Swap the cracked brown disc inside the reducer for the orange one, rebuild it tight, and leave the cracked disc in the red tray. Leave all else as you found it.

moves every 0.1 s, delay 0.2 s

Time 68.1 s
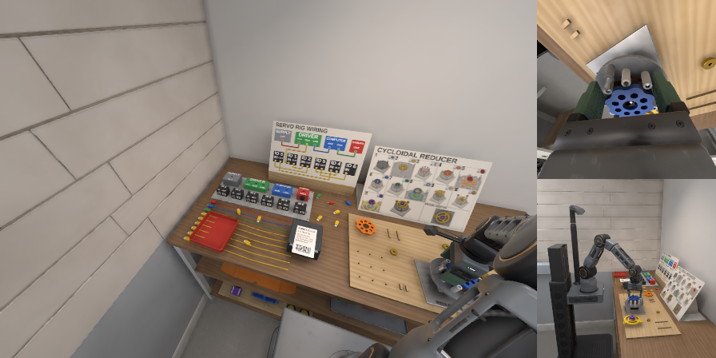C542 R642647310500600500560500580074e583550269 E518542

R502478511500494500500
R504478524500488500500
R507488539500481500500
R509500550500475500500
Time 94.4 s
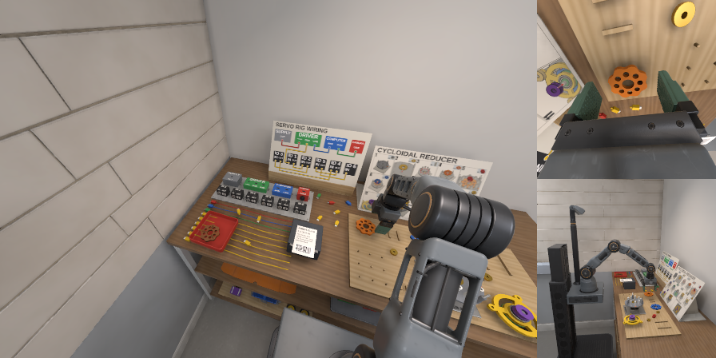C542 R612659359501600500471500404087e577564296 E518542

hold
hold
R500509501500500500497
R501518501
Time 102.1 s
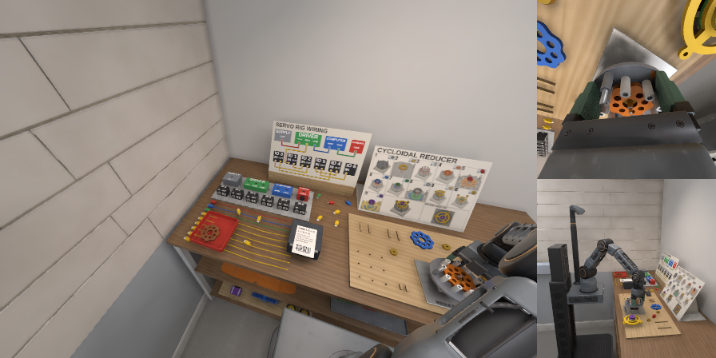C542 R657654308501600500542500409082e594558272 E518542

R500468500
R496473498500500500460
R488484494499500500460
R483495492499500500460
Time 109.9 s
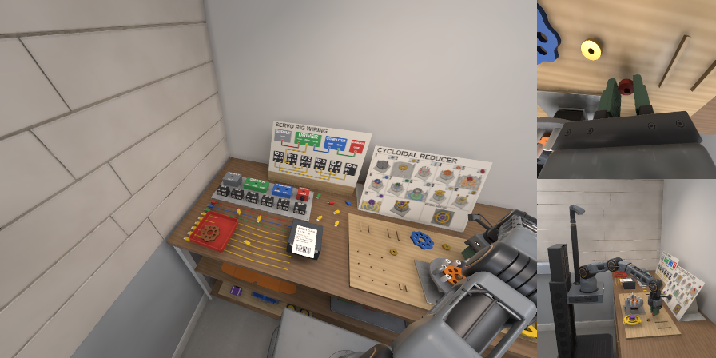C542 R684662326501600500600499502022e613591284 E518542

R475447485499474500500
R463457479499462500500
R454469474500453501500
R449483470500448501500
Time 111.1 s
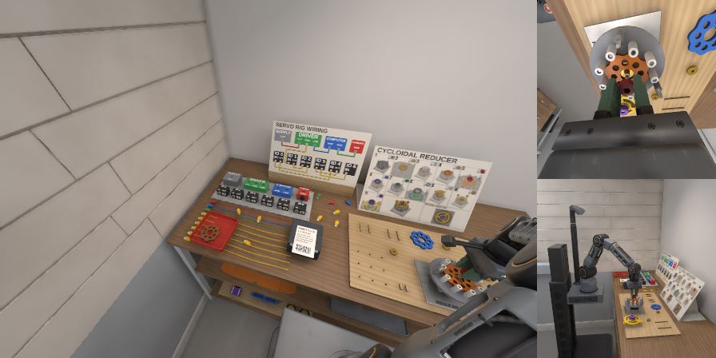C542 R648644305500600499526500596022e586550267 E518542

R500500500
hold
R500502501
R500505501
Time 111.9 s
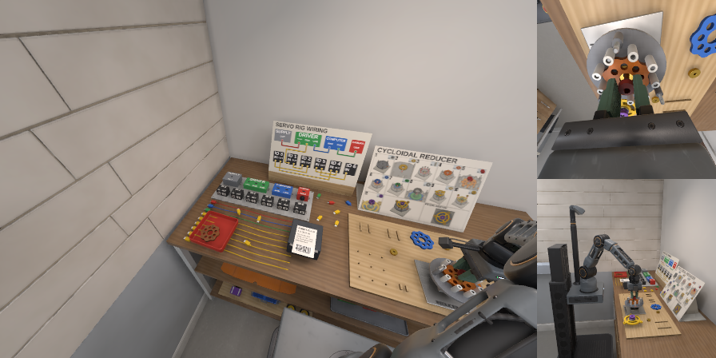C542 R648646305501600500526500596022e586551268 E518542

R500503500500499500500
R500504500500496500500
R500504500500500500500
R500504500500504500500
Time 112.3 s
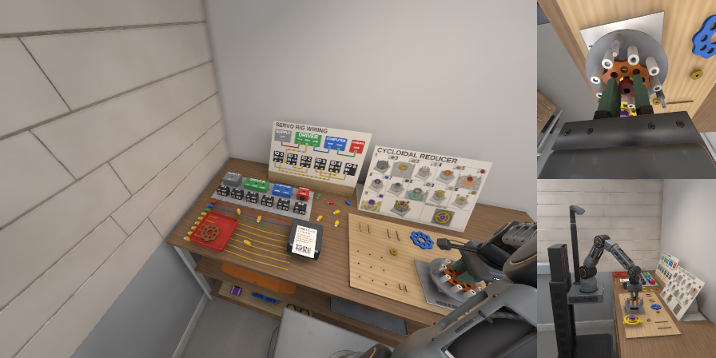C542 R648648305500600500525500597022e587552268 E518542

R500504500500501500500
R500504500500495500500
R500504500500497500500
R500504500500501500500
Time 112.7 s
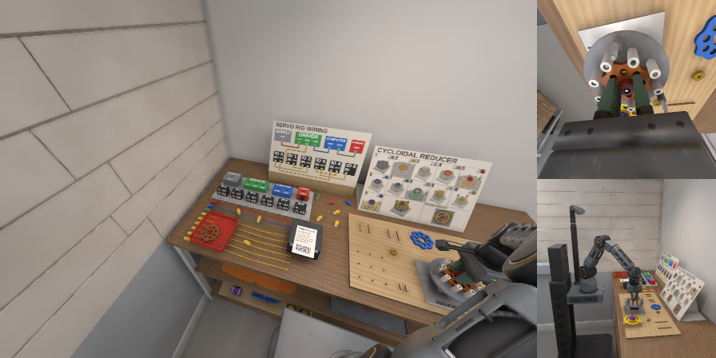C542 R648650305500600500525500597022e588552269 E518542

R500504500500502500500
R500503500
hold
hold
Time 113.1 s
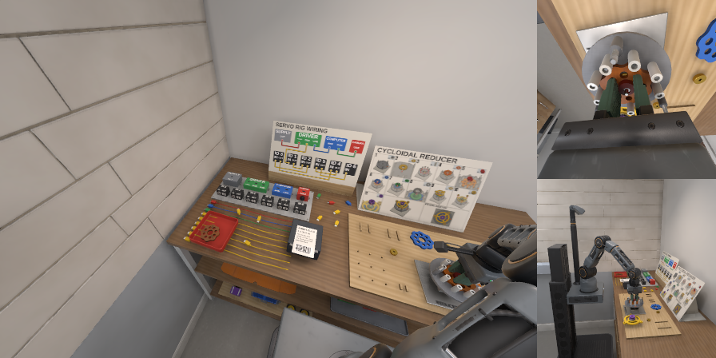C542 R648651305500600500526500597022e589553269 E518542

R500501500500500500511
hold
hold
hold
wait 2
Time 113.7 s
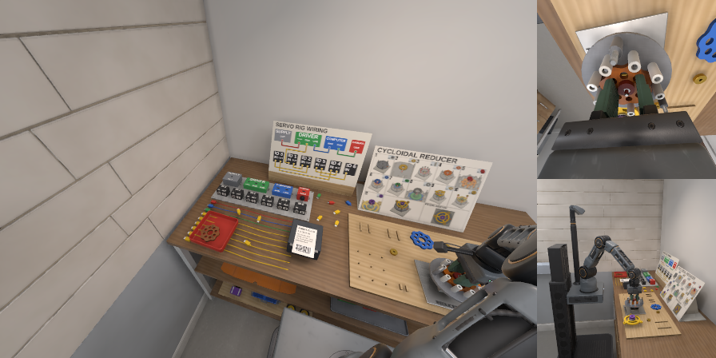C542 R648652305501600500526500597033e589553269 E518542

R500494500
R500485500
R500477500
R500473500
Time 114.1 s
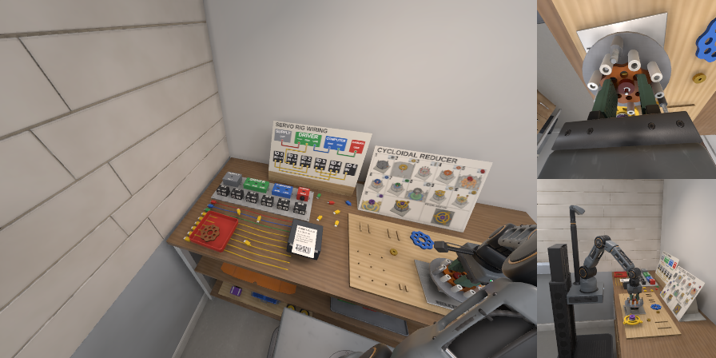C542 R648650305501600500526500597033e588552269 E518542

R500471506500499500540
R500472516500497500540
R500479532500493500540
R500491548500489500540
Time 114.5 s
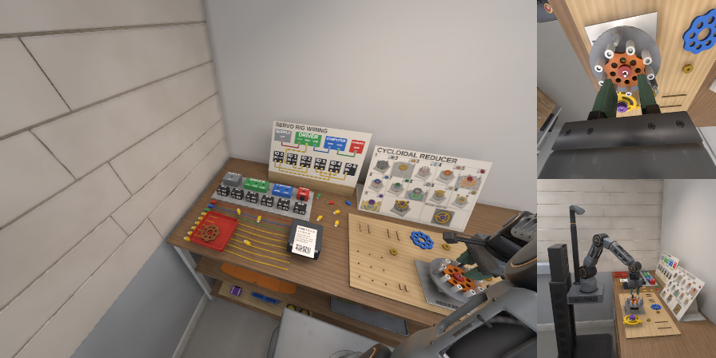C542 R648637308501600500524500597033e584549267 E518542

R501503557500487500540
R501512559500487500540
R500523553500488500535
R500536546500490500500
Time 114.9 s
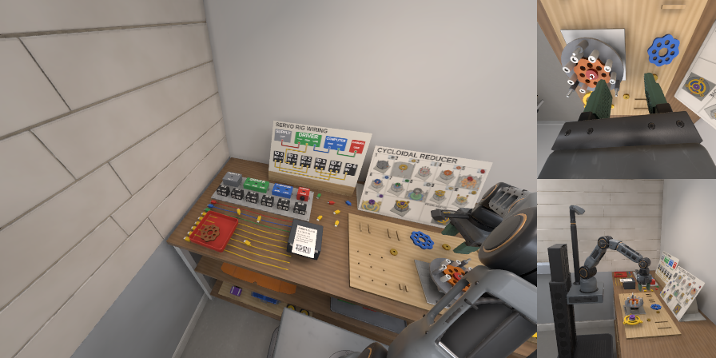C542 R649636331501600500507500600060e588557279 E518542

R500544533501493500500
R501548520501496500500
R501542509501498500500
R500531503
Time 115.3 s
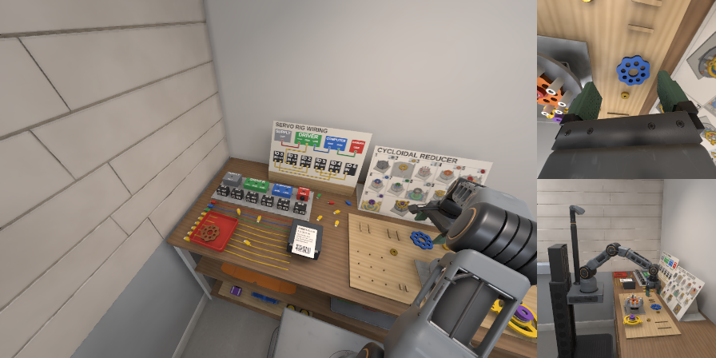C542 R649654346501600499496501600086e594570290 E518542

R500518500
hold
hold
R500500500
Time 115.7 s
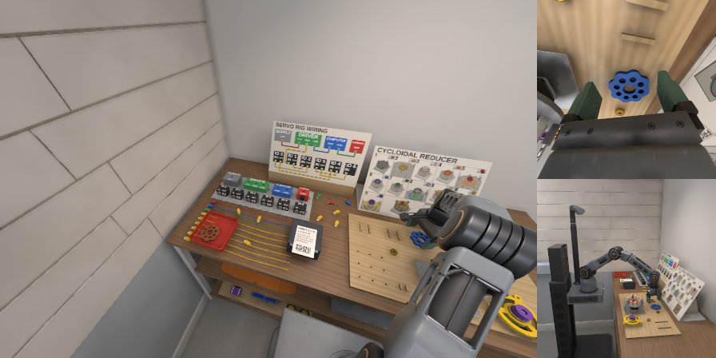C542 R649663346500600500495500600086e595574293 E518542

hold
R500505501500500500497
R500513501
R500518501
R499518500
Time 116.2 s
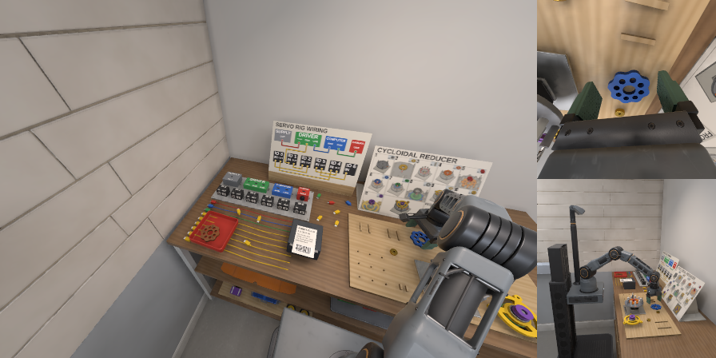C542 R649663347501600500495500600086e596574293 E518542

R499512500
R500506500
hold
R500500500500500500497
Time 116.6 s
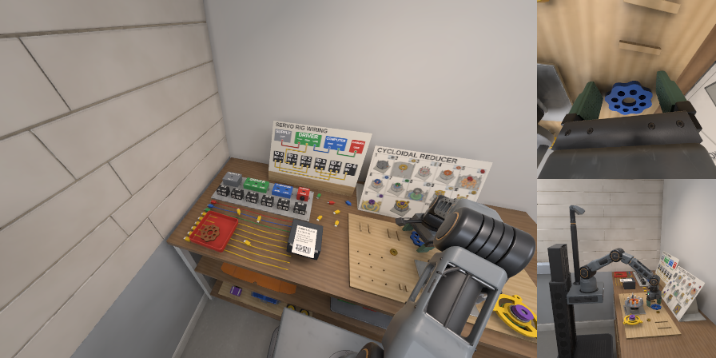C542 R648670347501600500495500600083e597577294 E518542

hold
hold
hold
R500500500500500500497
hold
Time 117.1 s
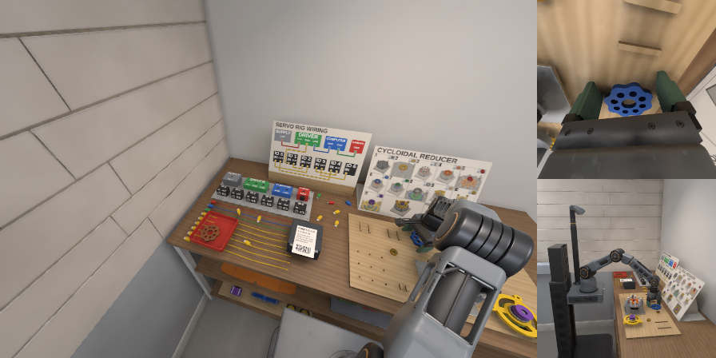C542 R649671347501600500495500600080e597578294 E518542

R500500500500500500497
hold
R500500500500500500497
hold
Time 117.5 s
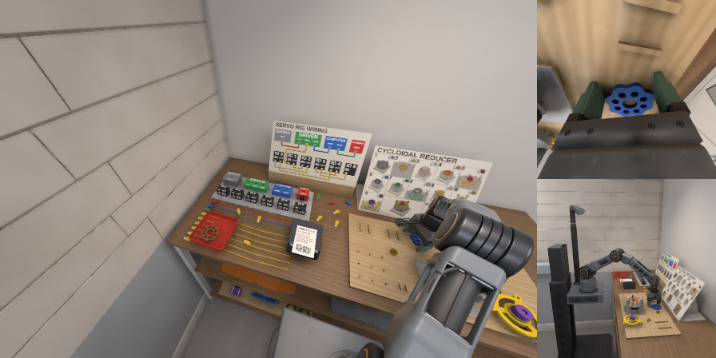C542 R649671347501600500495500600075e597578294 E518542

R500500500500500500497
hold
R500500500500500500497
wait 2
R500493500
R500486500
R500479500
R500473499
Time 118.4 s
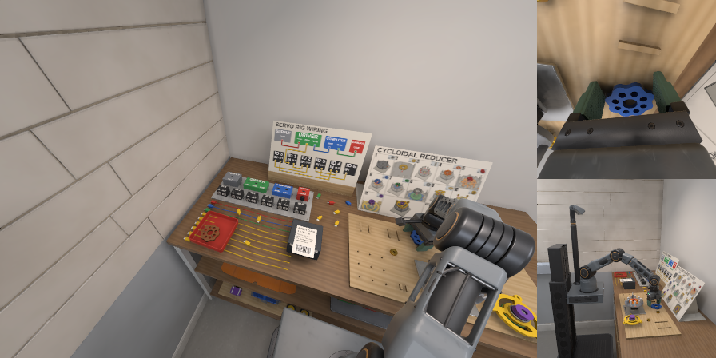C542 R649668347501600500495500600075e596576294 E518542

R500461497500501500500
R499452492500504500500
R497451484500509500500
R495456474500514500500
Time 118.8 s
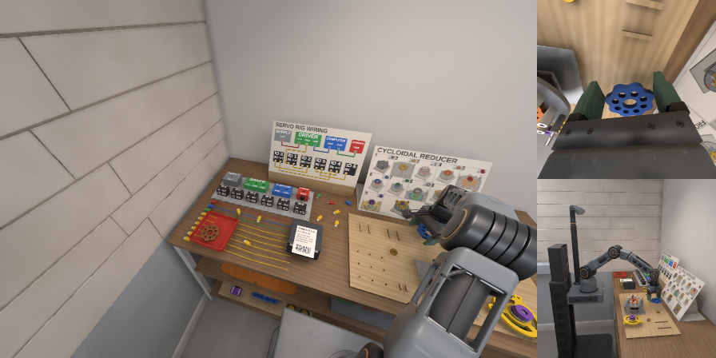C542 R648652345501600500497500600075e593569290 E518542

R494465463500519500500
R492475455499523500500
R491486450499526501500
R491496449500527501500
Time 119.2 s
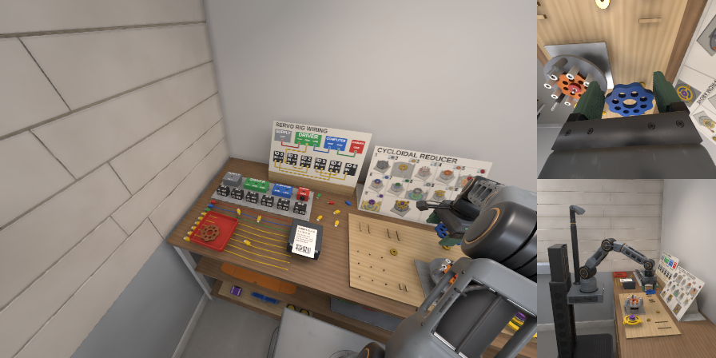C542 R646637331501600500524499597075e586555278 E518542

R492509454500524500500
R494520463499519500500
R497526479499511500500
R499526493
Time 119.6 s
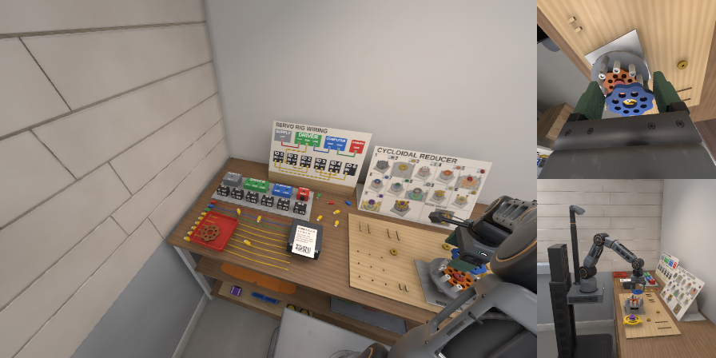C542 R642638313501600501553499585075e582549269 E518542

R499517500
hold
hold
hold
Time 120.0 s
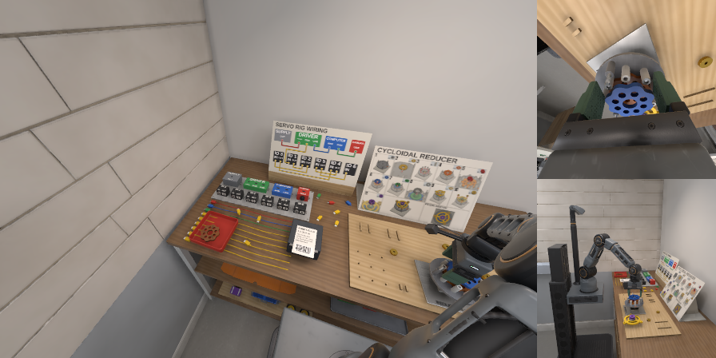C542 R642646310501600500558499581075e583550269 E518542

R501500500
R501500499500501500500
hold
hold
hold
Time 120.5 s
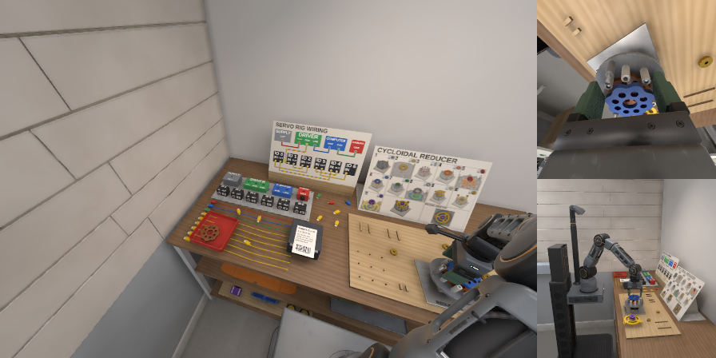C542 R642646310501600500559499581075e583550269 E518542

R500499501500499500500
R499499501500497500500
hold
hold
hold
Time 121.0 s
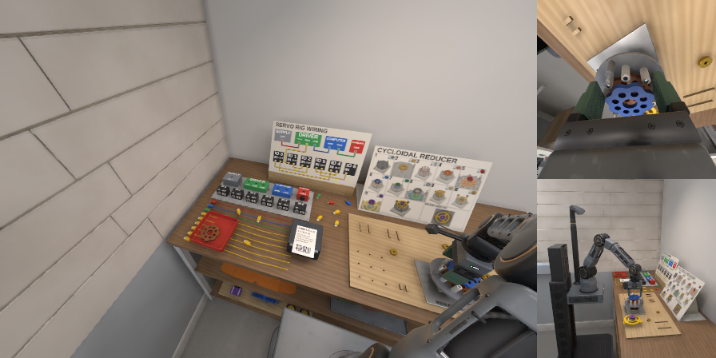C542 R642646310501600500557499582075e583550269 E518542

R500502500
R500504500
R500505500
R500505500
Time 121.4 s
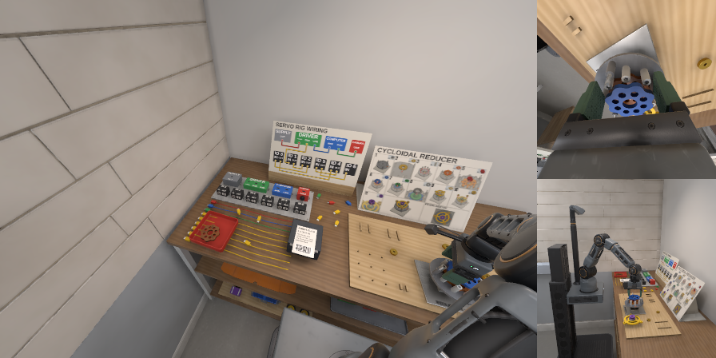C542 R642647310501600500557499582075e583550269 E518542

R500506500
R500505500
R500500500
hold
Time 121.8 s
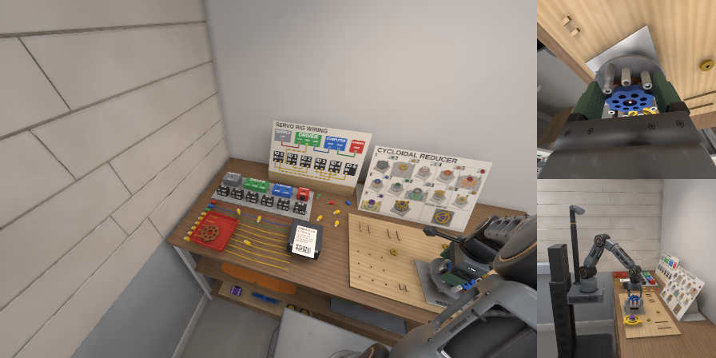C542 R642649310501600500557499582075e584550270 E518542

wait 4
R500499500
R500496500
R500492500
R500490500
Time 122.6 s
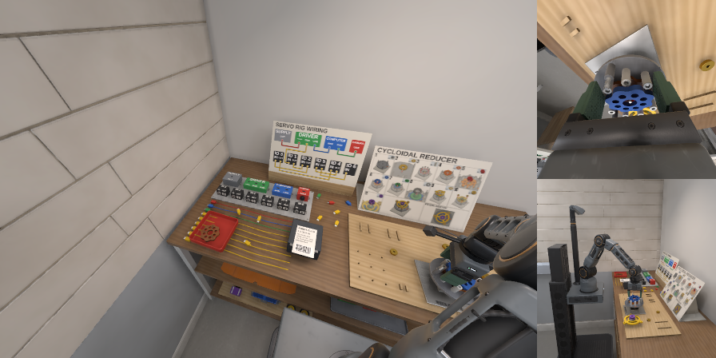C542 R642648310501600500557500582075e584550269 E518542

R501490499
R504494498
R507498496
R506503497
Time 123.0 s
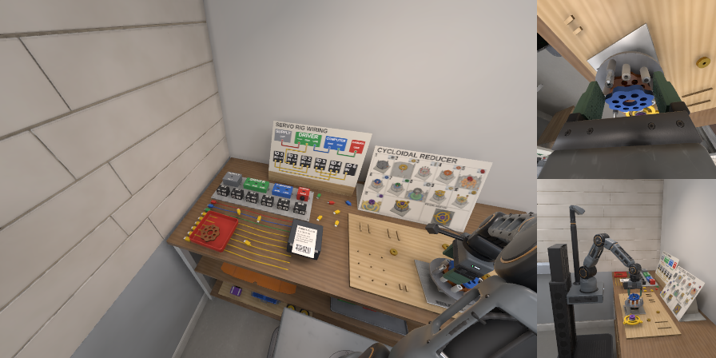C542 R642644309501600500557499582075e583549268 E518542

R503506498
R500508500
R500507500
R500504500
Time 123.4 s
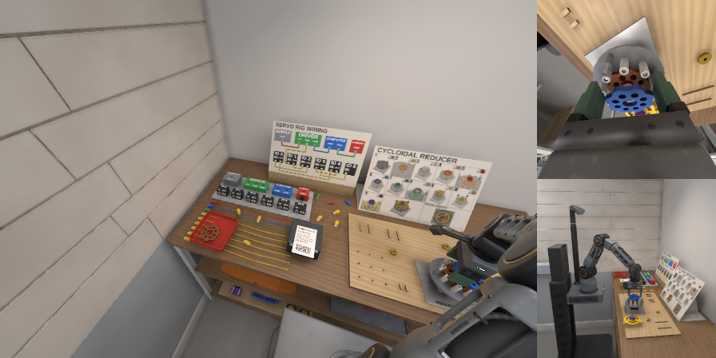C542 R644646308501600500557499582075e584550269 E518542

hold
hold
hold
hold
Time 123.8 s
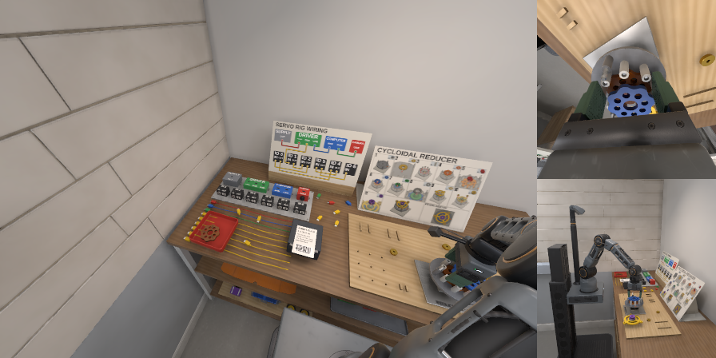C542 R644647308501600500557499582072e585550269 E518542

R500492500
R501486499500501500509
R509485494500509500500
R516489489501516500500
R518495488501518499500
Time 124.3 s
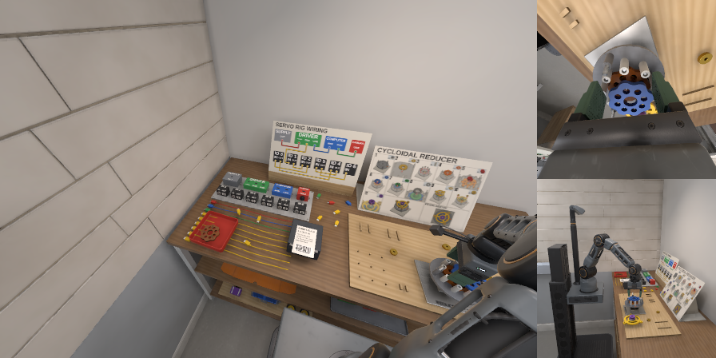C542 R645644308501600500558499581072e584549268 E518542

R515499490500515499500
R509500494500509500500
hold
hold
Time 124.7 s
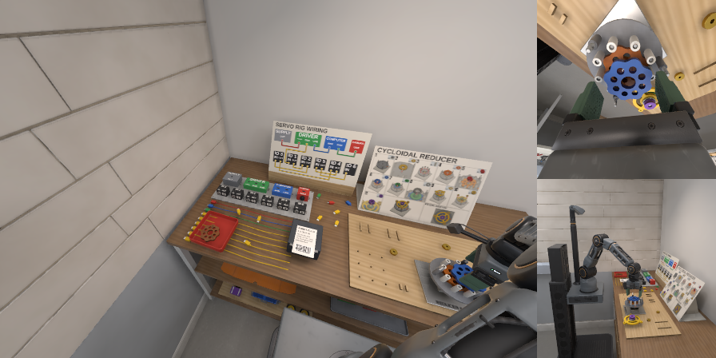C542 R651642304502600501575498566081e586550266 E518542

hold
R499507500
R499512500500500499500
R500514501
